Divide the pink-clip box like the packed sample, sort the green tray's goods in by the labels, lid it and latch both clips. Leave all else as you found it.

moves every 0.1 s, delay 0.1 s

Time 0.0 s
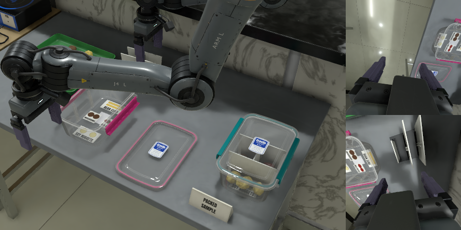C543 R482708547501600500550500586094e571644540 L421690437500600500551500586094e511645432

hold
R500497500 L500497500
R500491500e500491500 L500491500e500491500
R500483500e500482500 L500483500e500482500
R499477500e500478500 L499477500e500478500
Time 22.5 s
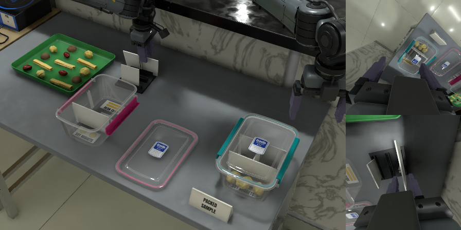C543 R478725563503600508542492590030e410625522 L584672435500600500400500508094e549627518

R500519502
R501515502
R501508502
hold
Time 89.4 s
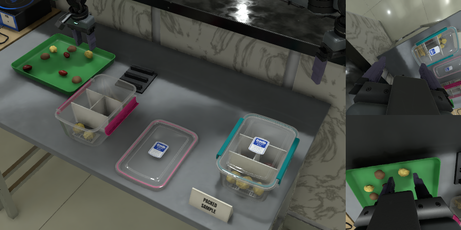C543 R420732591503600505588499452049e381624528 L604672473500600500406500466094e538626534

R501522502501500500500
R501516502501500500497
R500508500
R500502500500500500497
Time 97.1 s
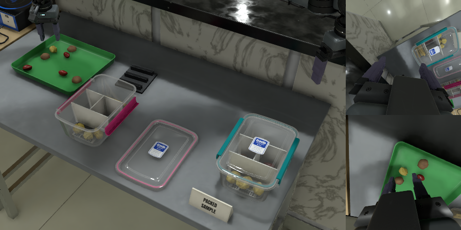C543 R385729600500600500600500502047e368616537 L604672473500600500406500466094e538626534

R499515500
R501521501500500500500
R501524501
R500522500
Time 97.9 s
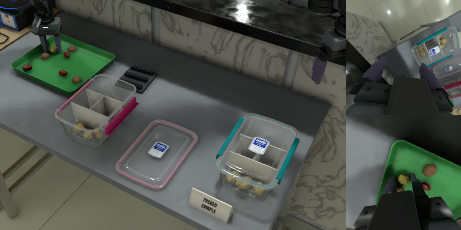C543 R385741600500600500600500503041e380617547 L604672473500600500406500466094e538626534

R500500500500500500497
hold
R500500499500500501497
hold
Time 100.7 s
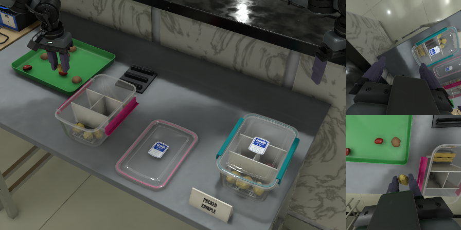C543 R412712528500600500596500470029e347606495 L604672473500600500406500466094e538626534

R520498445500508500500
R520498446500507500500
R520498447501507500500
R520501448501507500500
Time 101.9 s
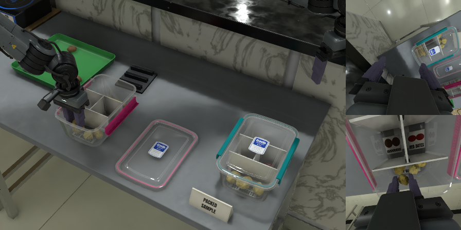C543 R427733487500600500588500453029e361616491 L604672473500600500406500466094e538626534

R500508500
hold
hold
hold
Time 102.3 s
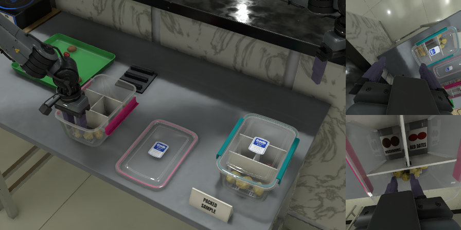C543 R427736487500600500588500453036e364617491 L604672473500600500406500466094e538626534

hold
R500493500
R500484500
R499472500
R499462501
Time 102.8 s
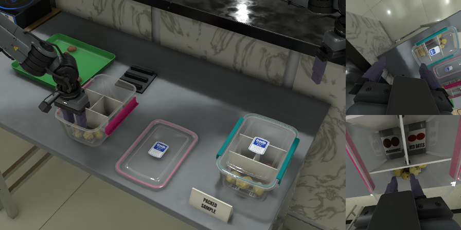C543 R427733487500600500588500453036e362616491 L604672473500600500406500466094e538626534

R498459507
R497463516501500500507
R494477533
R492492548500500500511
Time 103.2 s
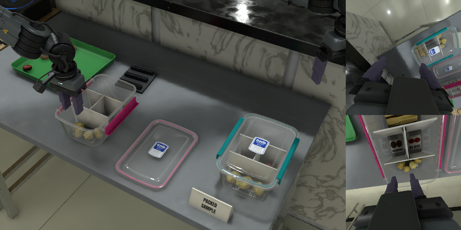C543 R426716490500600500588500453036e353610491 L604672473500600500406500466094e538626534

R491500556
R490501555500501500503
R490502554
R490503554
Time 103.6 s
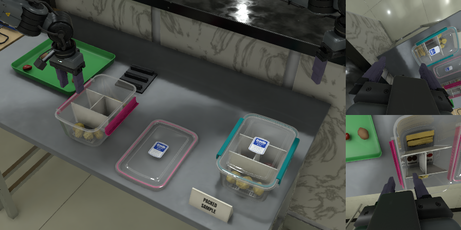C543 R422714513500600500588500452050e350608494 L604672473500600500406500466094e538626534

R491504554
R491505553
R491507553
R491510550
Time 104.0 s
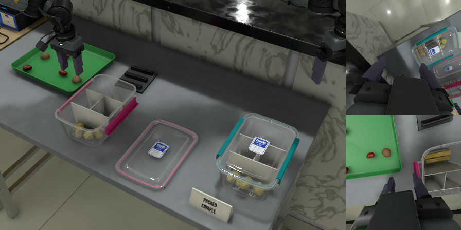C543 R418716537500600500588500452050e353612500 L604672473500600500406500466094e538626534

R493519540
R495528527
R497527513
R499519505
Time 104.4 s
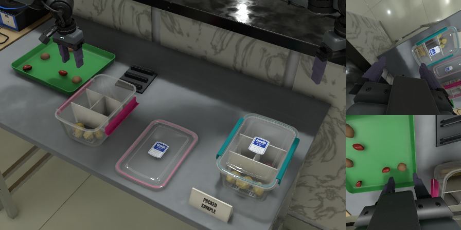C543 R415724554500600500588499452050e360617509 L604672473500600500406500466094e538626534

R500510500
hold
hold
hold
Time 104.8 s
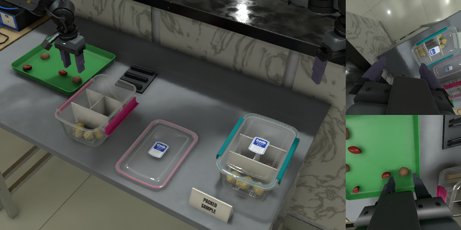C543 R415730556500600500588500452050e362618512 L604672473500600500406500466094e538626534

R500507499500500500497
R500515498
R501521499
R500523500
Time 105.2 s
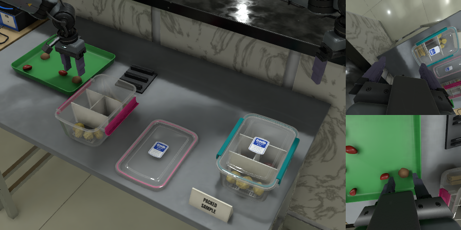C543 R414734555500600500588500452047e364619512 L604672473500600500406500466094e538626534

R500521500501500501497
R500516499
R500509500500500500497
hold
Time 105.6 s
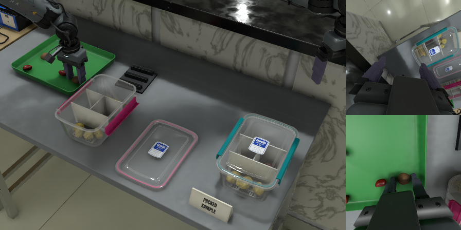C543 R415742555500600500588501452041e368621515 L604672473500600500406500466094e538626534

R500500500500500500497
hold
R500500499500500500497
hold
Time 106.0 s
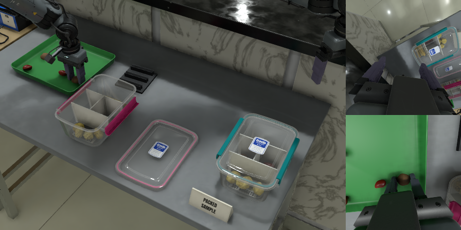C543 R415743555500600500588500452036e369622516 L604672473500600500406500466094e538626534

R500500500500500500497
hold
hold
R500500500500500500497
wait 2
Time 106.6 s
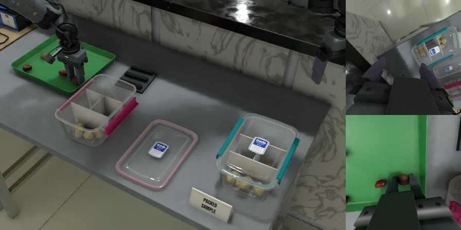C543 R415743555500600500588500452033e369622515 L604672473500600500406500466094e538626534

hold
R500492500
R500482500
R499469499
R500458498
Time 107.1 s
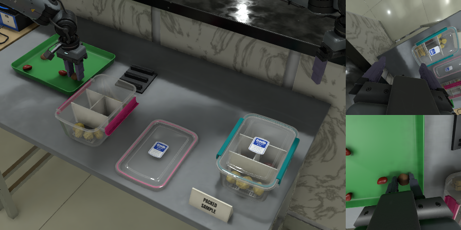C543 R415737555500600500588501452033e367621514 L604672473500600500406500466094e538626534

R503453494500506500500
R507454486500514500500
R513466471499528500500
R519479457499540500500
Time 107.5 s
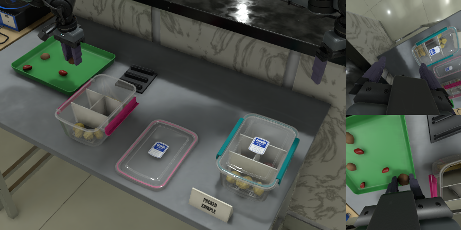C543 R417717550500600501579501439033e357615509 L604672473500600500406500466094e538626534

R523488450500547500500
R524493447500549500500
R524496447500549500500
R525498448500549500500
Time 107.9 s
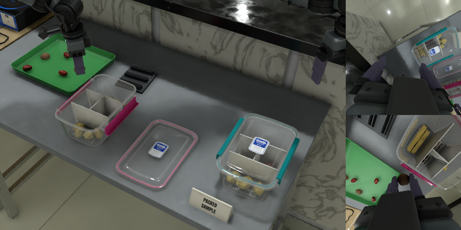C543 R427712529500600500520500402033e352611512 L604672473500600500406500466094e538626534

R523503450500547500500
R519511455499542500500
R511523472499526500500
R504534488500510500500
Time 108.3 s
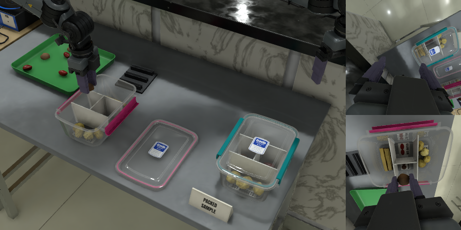C543 R436716509500600500456500410033e359614526 L604672473500600500406500466094e538626534

R500538497
R500538499
R500535499499500500500
R500530500
